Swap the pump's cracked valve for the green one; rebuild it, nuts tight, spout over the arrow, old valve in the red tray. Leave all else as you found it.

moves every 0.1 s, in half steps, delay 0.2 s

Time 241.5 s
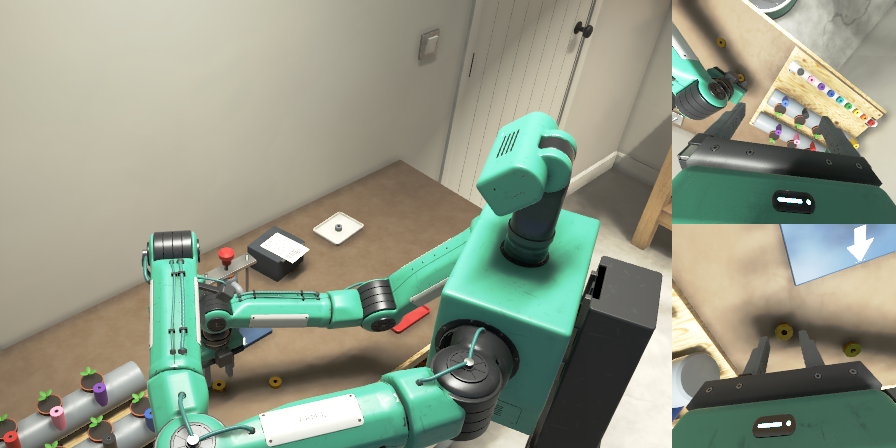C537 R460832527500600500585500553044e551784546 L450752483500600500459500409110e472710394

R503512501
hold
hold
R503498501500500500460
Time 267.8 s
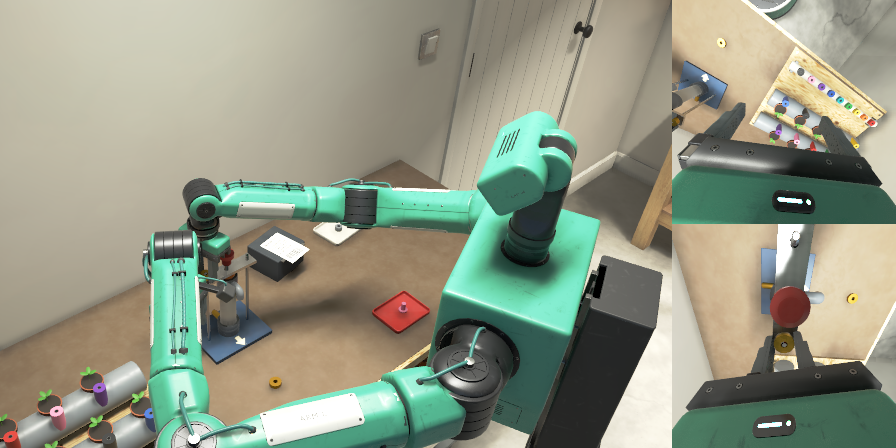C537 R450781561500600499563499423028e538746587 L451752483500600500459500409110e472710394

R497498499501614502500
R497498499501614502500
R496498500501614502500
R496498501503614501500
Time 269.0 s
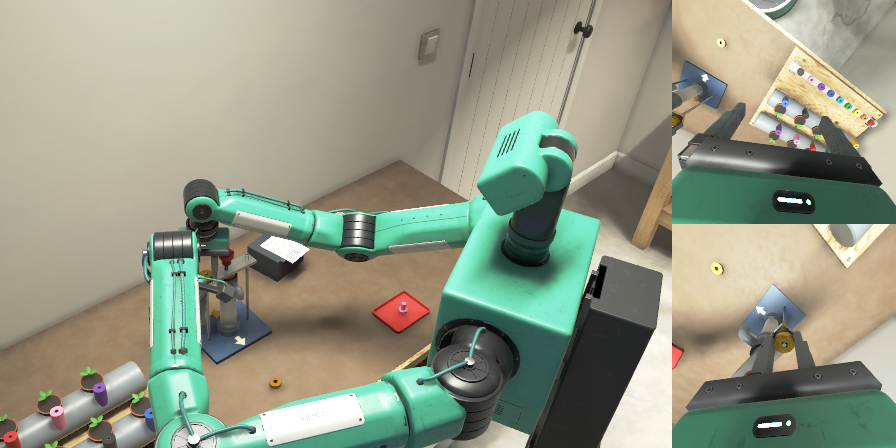C537 R450781561500600499401500515028e537759572 L450752483500600500459501409110e472710394

R501496502501582502500e494504479
R501496502501552502500
hold
hold
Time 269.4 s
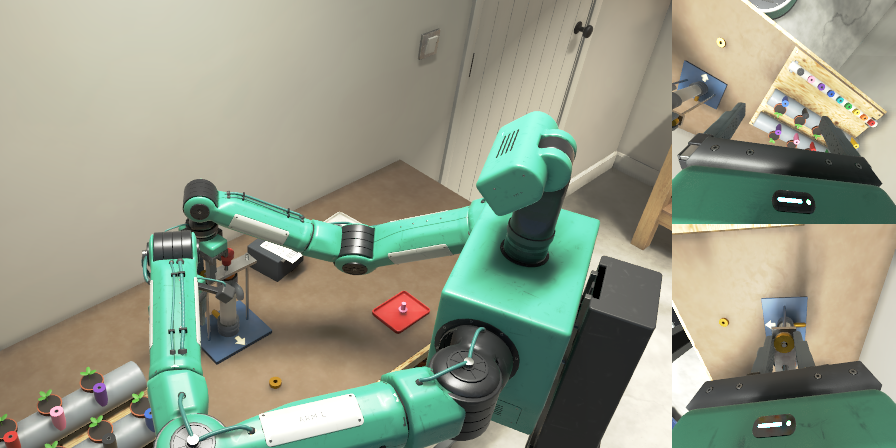C537 R450781561500600499434501575028e537761567 L450752483500600500459501409110e472710394

R503496501501500502510
R503496501501500502509
hold
hold
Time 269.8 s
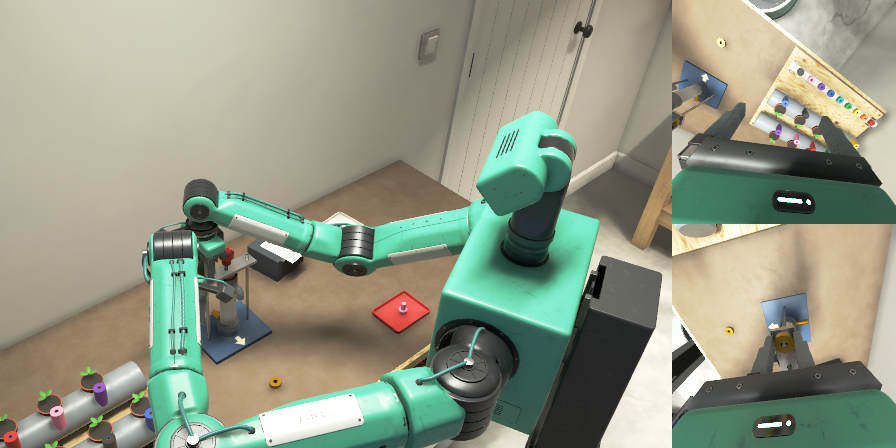C537 R450781561500600499435501576037e537761567 L450752483500600500459501409110e472710394

R503498501
R503498501500472500500
R503498501500426500500
R503498503500396500500
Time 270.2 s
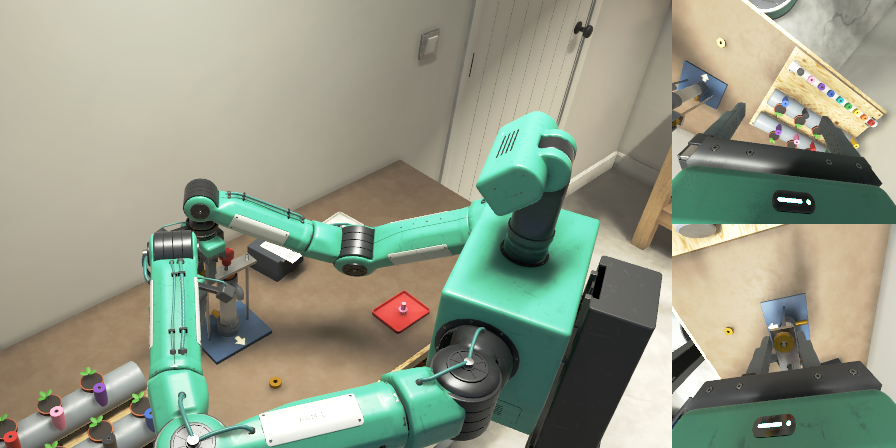C537 R450781561499600499430500571037e537761568 L450752483500600500459501409110e472710394

R504498500500388500500
R504498500500388500500e496474534
R503498501500386500500
R503498503497386499500
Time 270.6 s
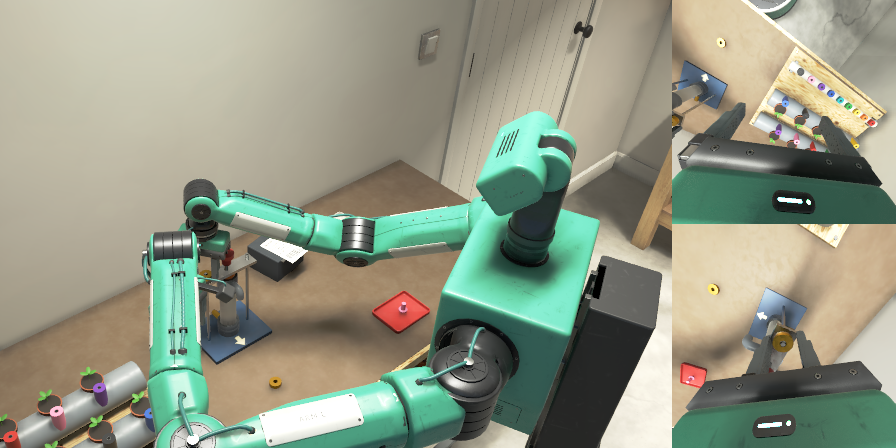C537 R450781561499600500400499490037e537758574 L450752483500600500459501409110e472710394

R503498501497386499500
R503498501500386500500
R503498501500386500500
R505498502499386498500
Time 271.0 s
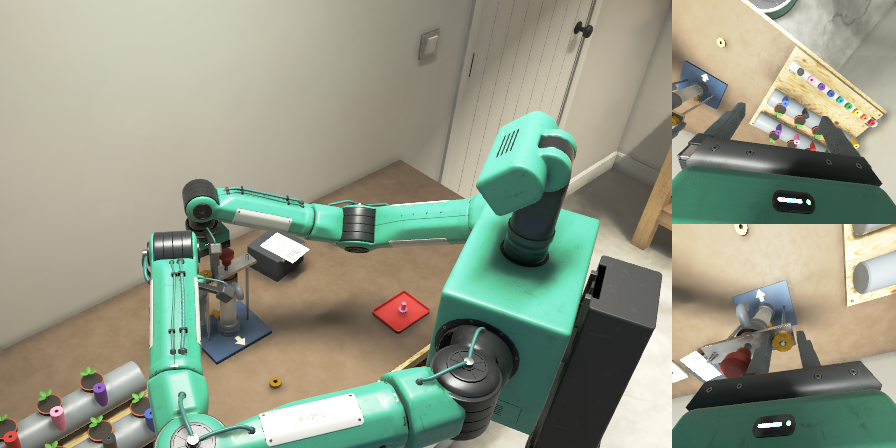C537 R449781561499600500441499419037e538754580 L450752483500600500459501409110e472710393

R505498502497386499500
R503496501498386501500
R503498501498386501500e497472519
R503498501500386500500
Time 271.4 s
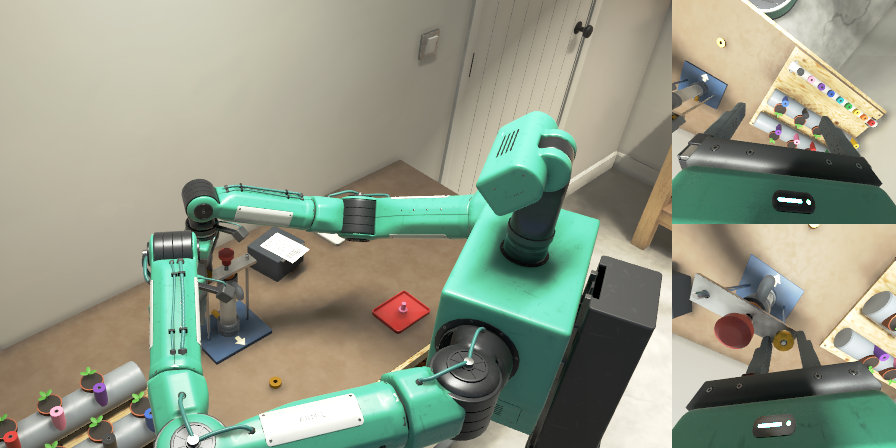C537 R450781561500600499509499400037e538750584 L450752483500600500459501409110e472710393

R503498501500386500500
R504498500500386500500
R504496500498386501500
R503498501497386499500
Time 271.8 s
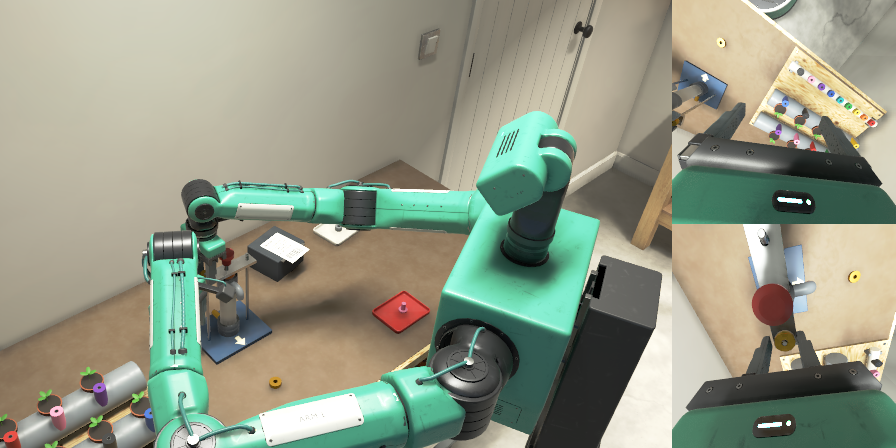C537 R450781561499600500580500440037e538745588 L450752483500600500459501409110e472710393

R503498501500386500500
R503498501500386500500
R505498502500386500500
R503498503498386501500
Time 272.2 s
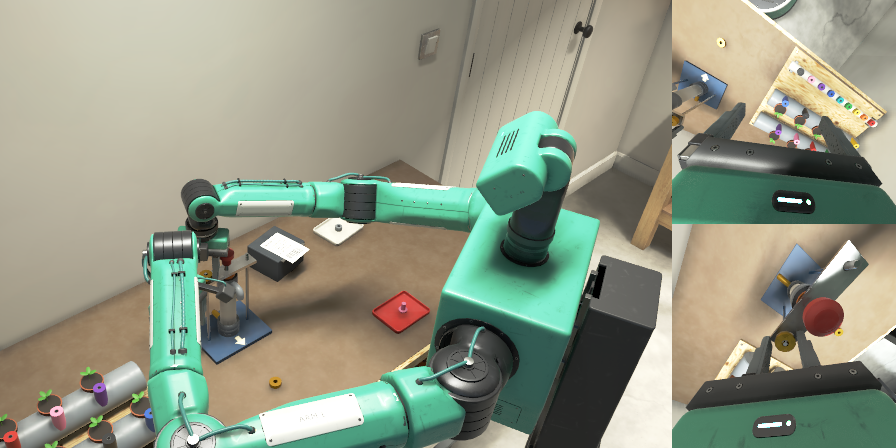C537 R450781561500600500596500529037e538741590 L450752483500600500459501409110e472710393

R503498501498388501500
R503498501500398500500e495478504
R503498501500418500500
R503496501500448500500
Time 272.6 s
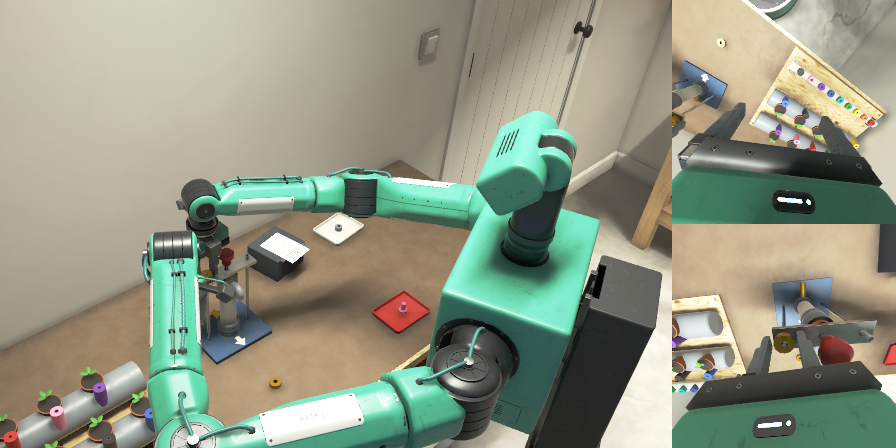C537 R450781561500600499554501584037e538738592 L450752483500600500459500409110e472710393

R504498500
hold
R504498500500500500463
R503498501
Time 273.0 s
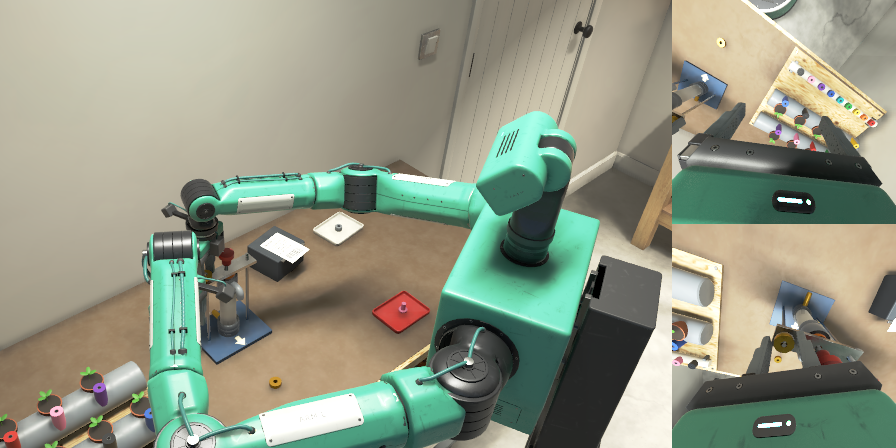C537 R450781561500600500534500594037e538737593 L450752483500600500459501409110e472710393

hold
hold
hold
R503498501500530500500
R503498501500574500500
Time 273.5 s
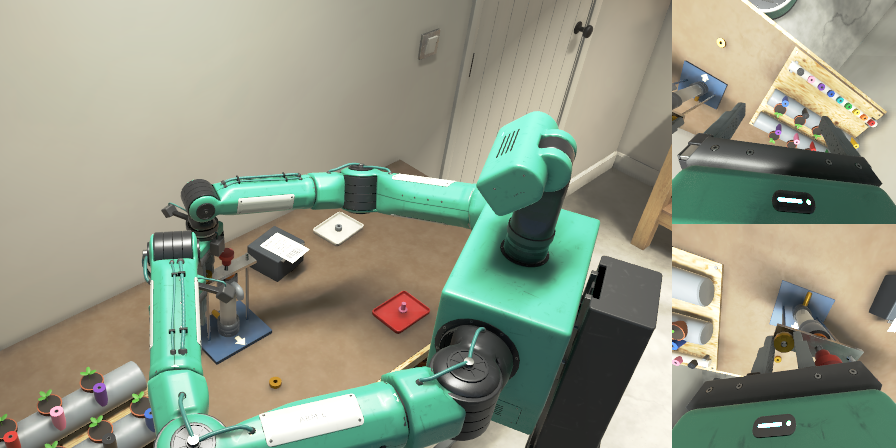C537 R450781561500600500533500594028e538737593 L450752483500600500459501409110e472710393

R503498501500604500500
R503498501501614502500
R503498501501614502500
R502498499501614502500
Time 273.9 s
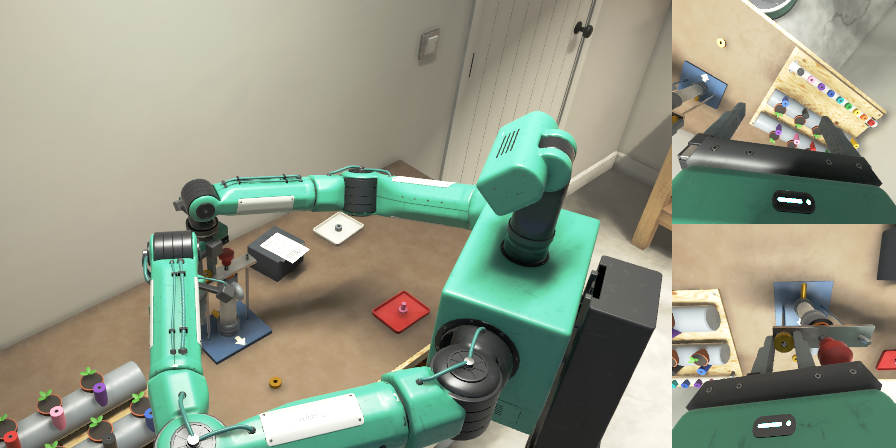C537 R450781561500600499584501554028e538740591 L450752483500600500459501409110e472710394

R502498499501614502500e497512488
R502498499501614502500
R500498500500614500500
R500498500502616499500
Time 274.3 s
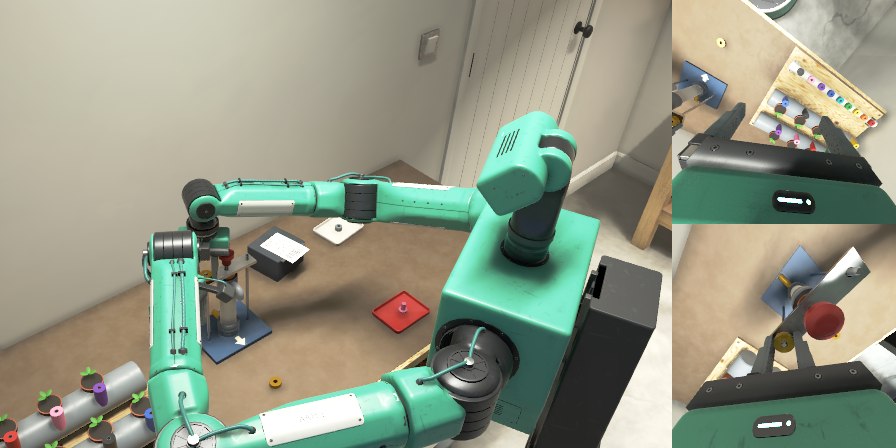C537 R450781561500600499599500484028e538743590 L451752483500600500459500409110e472710394

R500498500503614501500
R499498498501614502500
R497498499501614502500
R498498501501614502500e495512483
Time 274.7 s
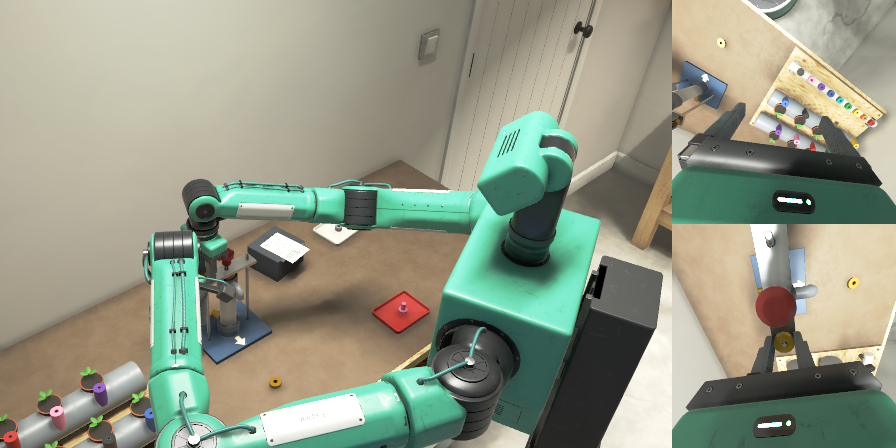C537 R450781561500600499546499411028e538748586 L451752483500600500459501409110e472710394

R498498501501614502500
R498498501503614501500
R498498501503614501500
R498498501503614501500
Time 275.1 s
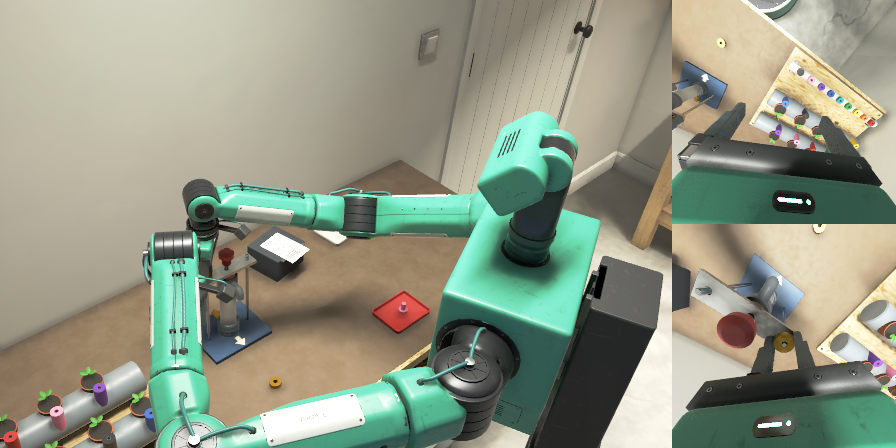C537 R450781561500600499475499403028e538751583 L451752483500600500459501409110e472710394

R498496501503614503500
R498496501503614501500
R498496501503614501500e494510474
R498496501503614501500
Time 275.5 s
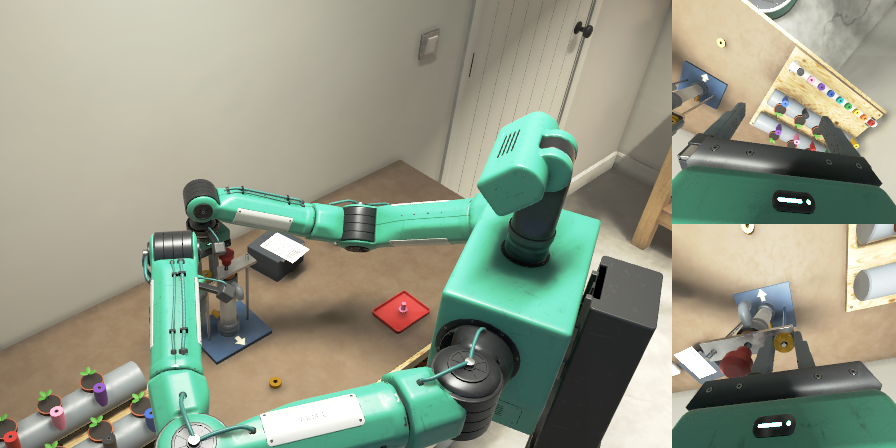C537 R450781561500600499407500463028e537756577 L450752483500600500459501409110e472710394

R498496501503614501500
R500496500503616501500
R500496500501602502500
R500496500501580502500
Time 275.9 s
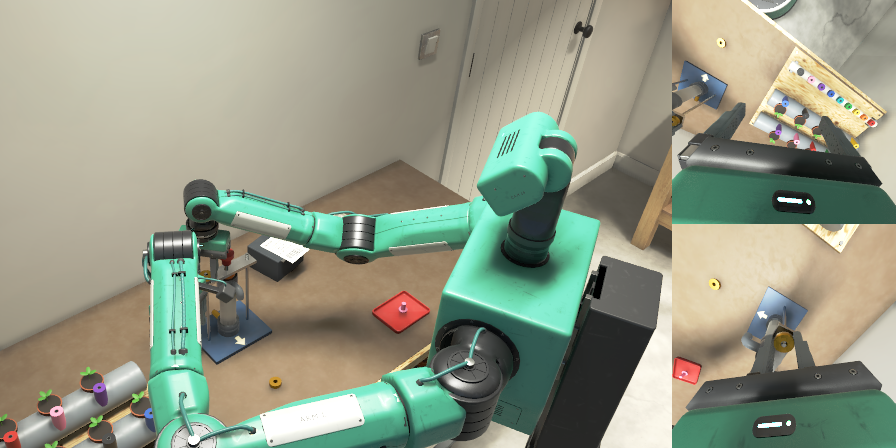C537 R450781561500600499406500535028e537760571 L451752483500600500459500409110e472710394

R500496500501550502500
R500496500501524502500
hold
hold
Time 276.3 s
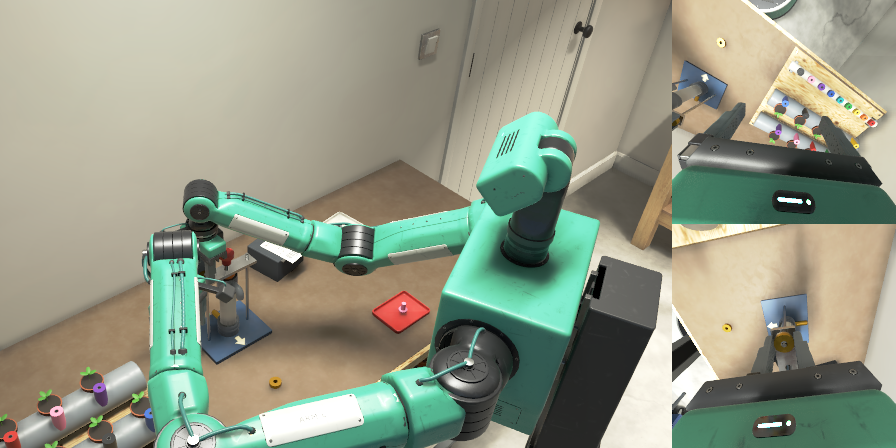C537 R450781561500600499436501576028e537761567 L450752483500600500459500409110e472710394

R502496499501498502510
R502496499501498502509
hold
R503496501
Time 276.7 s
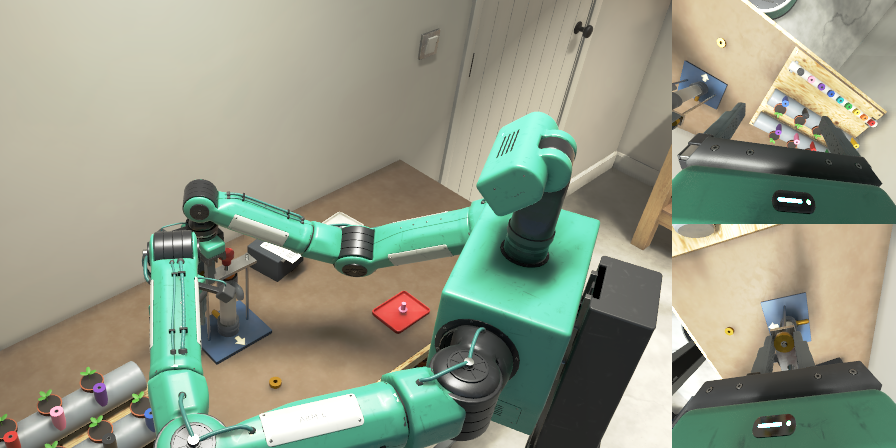C537 R450781561500600499436501577037e537761567 L450752483500600500459501409110e472710394

R503498501500488500500e499490509
R503498501500448500500
R503498503500408500500
R505498502500390500500
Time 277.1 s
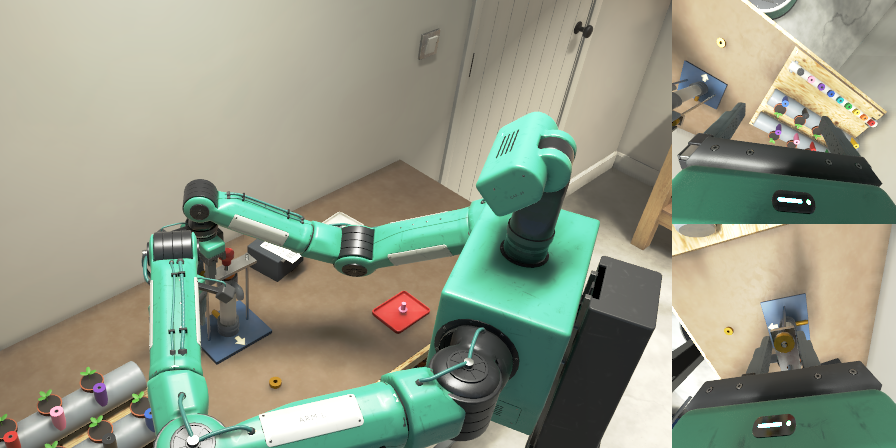C537 R449781561500600499424500566037e537760569 L450752483500600500459501409110e472710394

R503498503498388501500
R503498501498386501500e499474535
R503498501499386498500
R503498501500386500500
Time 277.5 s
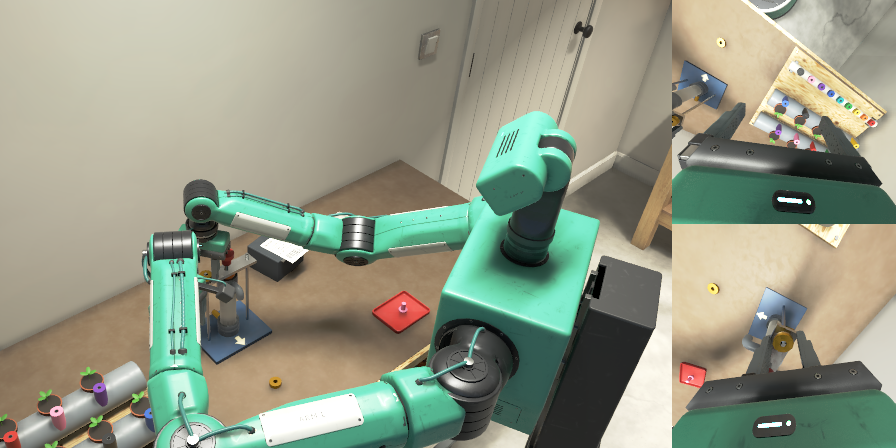C537 R450781561499600499400499500037e537757576 L450752483500600500459501409110e472710394

R504498500498386501500
R504498500498386501500
R503498503499386498500
R503498501499386498500
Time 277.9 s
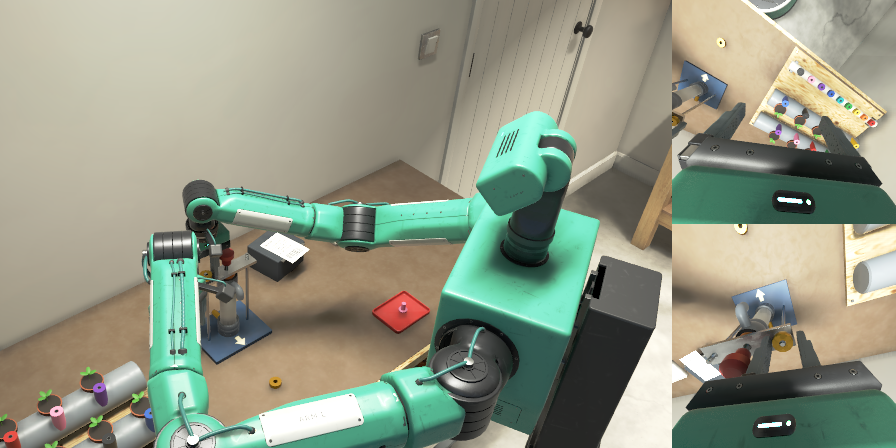C537 R450781561499600499433499426037e538753581 L450752483500600500459501409110e472710393

R503496501500386500500
R505498502498388501500
R503498503498386501500
R503498501500386500500e495472515
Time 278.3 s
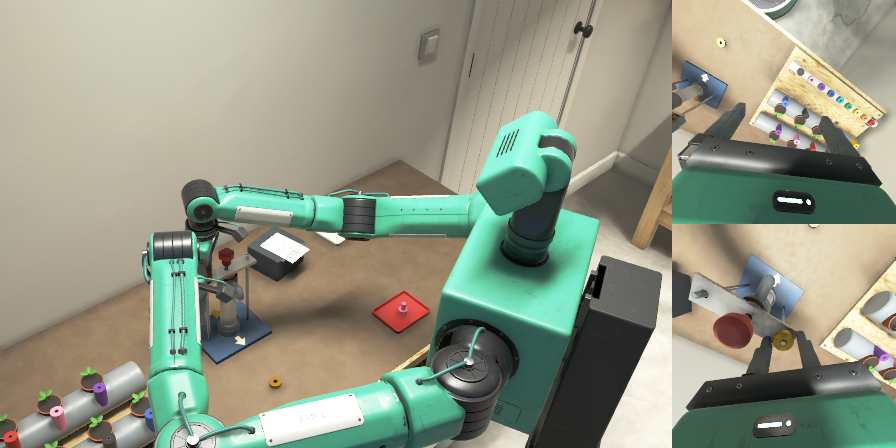C537 R450781561500600500510500400037e538749585 L450752483500600500459501409110e472710393

R503498501500386500500
R503496501500386500500
R504498500500386500500
R503498501500386500500
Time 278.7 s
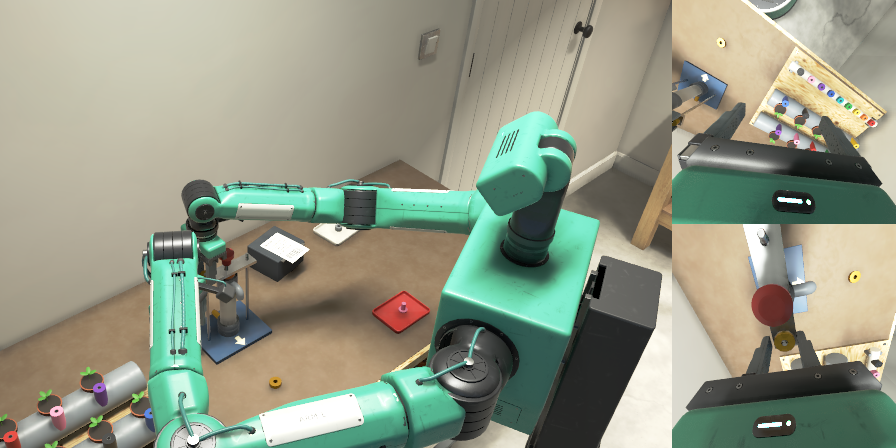C537 R450781561500600499586500449037e538744589 L450752483500600500459501409110e472710393

R503498503499386498500
R503498501497386499500
R503498501498386501500
R504498500498386501500
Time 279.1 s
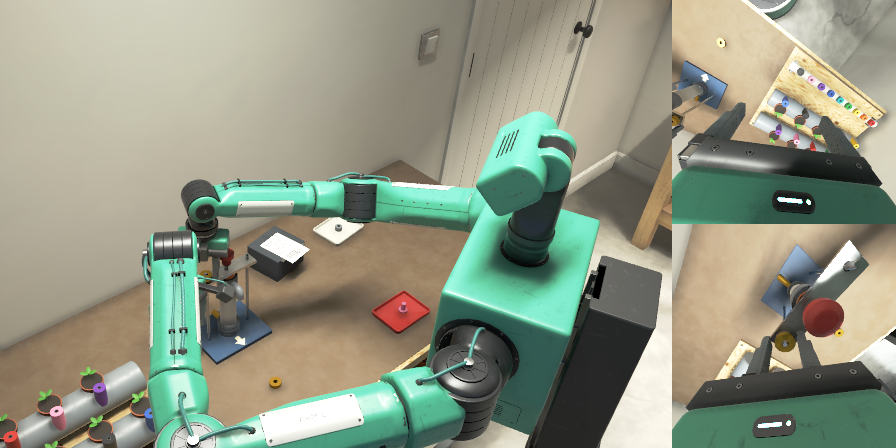C537 R450781561500600499596500529037e538741591 L450752483500600500459501409110e472710393

R504498500500390500500e498480505
R503498501500408500500
R503496501500432500500
R504498500498464501500
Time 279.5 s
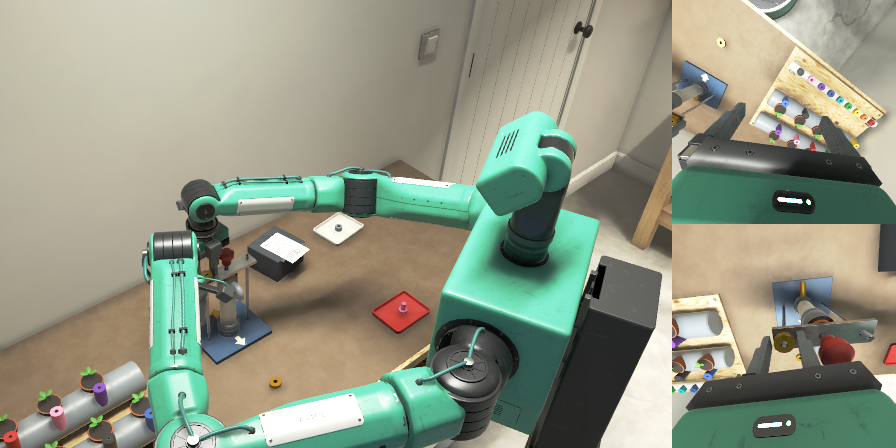C537 R450781561500600500554501584037e538737592 L450752483500600500459501409110e472710393

hold
hold
R503498501500500500463
hold
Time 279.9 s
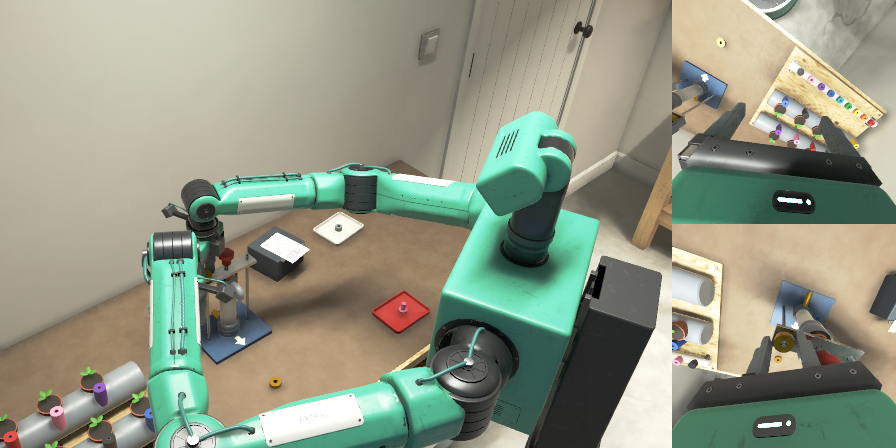C537 R450781561500600499533501594037e538737593 L450752483500600500459501409110e472710393

hold
hold
R503498501500512500500
R503498501500552500500
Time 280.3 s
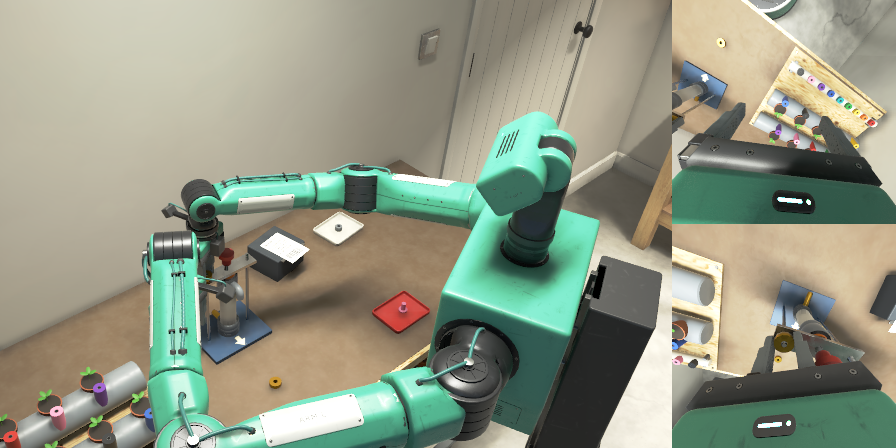C537 R450781561500600499533501594028e538737593 L450752483500600500459501409110e472710393

R503498501502592499500
R503498501502610499500
R503498501503614501500
R503498501503614501500e497510488
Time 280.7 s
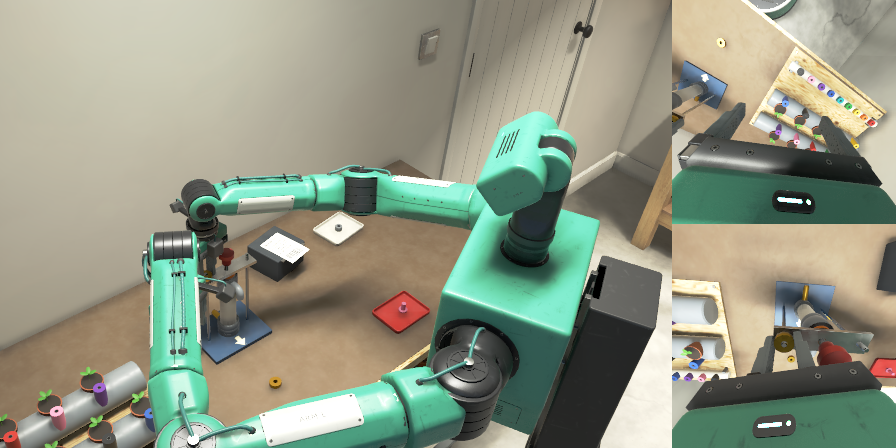C537 R450781561500600499571501570028e538739592 L451752483500600500459500409110e472710394

R502498499502614499500
R502498499500614500500
R502498499500614500500
R500498500500614500500
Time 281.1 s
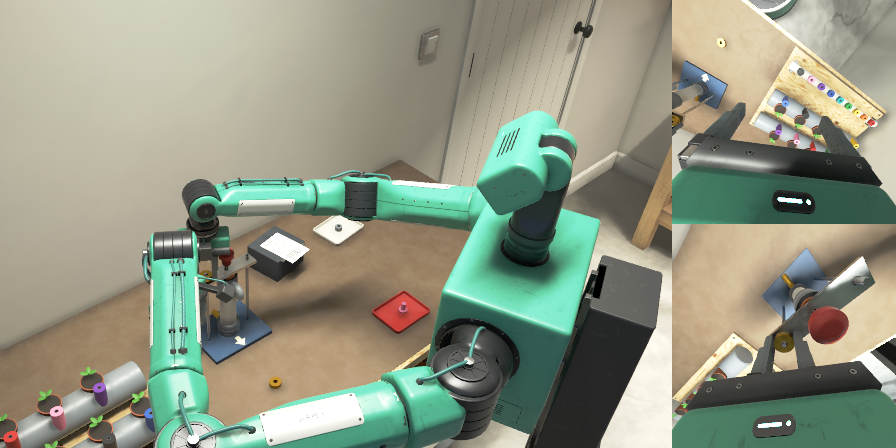C537 R450781561499600499600500495028e538743590 L451752483500600500459500409110e472710394

R500498500500614500500
R500498500500616500500e493512483
R500498500502616499500
R498498501503616501500
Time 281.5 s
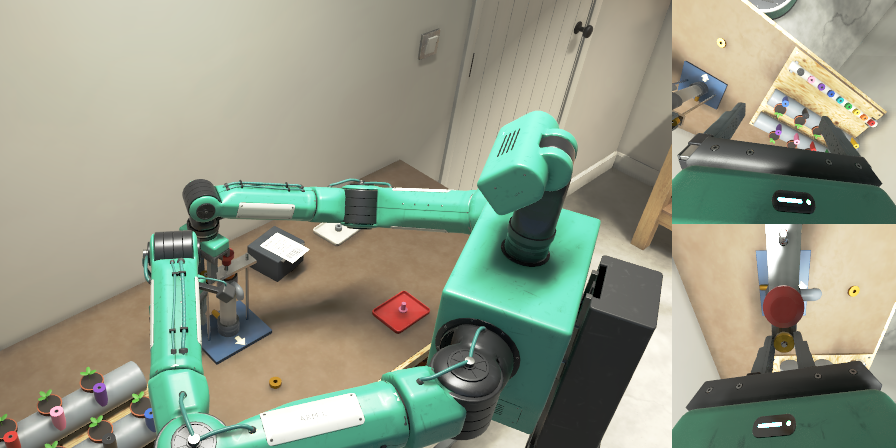C537 R450781561500600499555499417028e538747587 L451752483500600500459500409110e472710394

R498498501501614502500
R498498501501614502500
R498498501501614502500
R498498501503614501500
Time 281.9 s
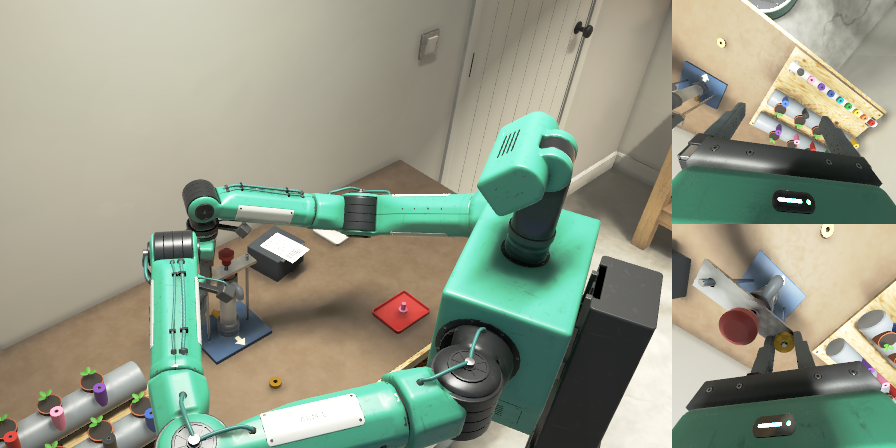C537 R450781561500600499485499401028e538751583 L451752483500600500459501409110e472710394

R498496501503614501500e495510478
R498496501503616501500
R498496501503612501500
R499496503503600501500
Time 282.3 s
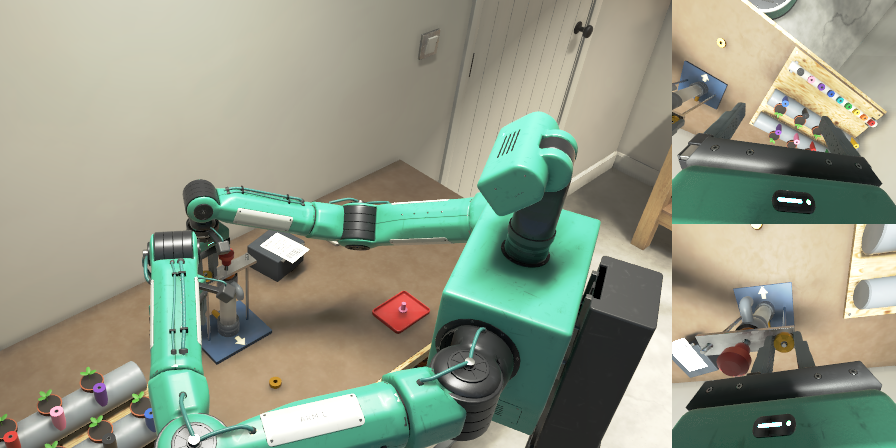C537 R450781561500600499411499454028e538755579 L450752483500600500459501409110e472710394

R499496503503584501500
R501496502503550501500
R501496502501520502500
hold
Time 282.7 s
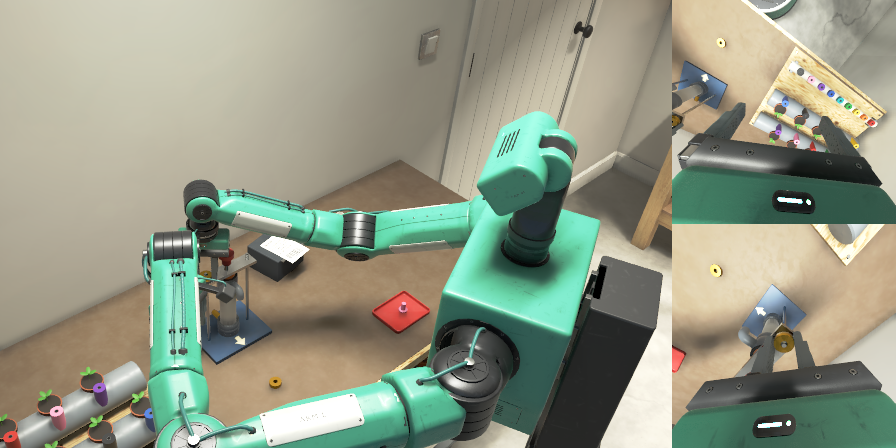C537 R450781561500600499400500508028e537758574 L450752483500600500459501409110e472710394

hold
R503498501500500500500
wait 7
R503498501500500500512
hold
hold
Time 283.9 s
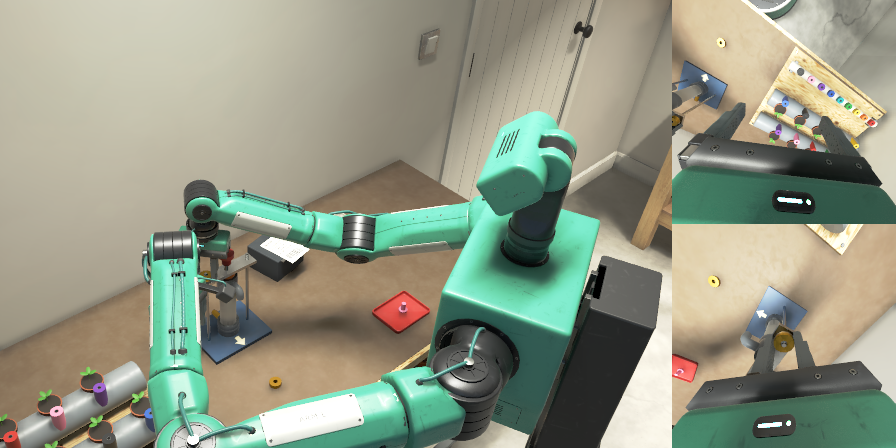C537 R450781561500600499401500511036e537758574 L450752483500600500459501409110e472710394

hold
hold
R504484500
R502466499500500500504
R498466486501486502500
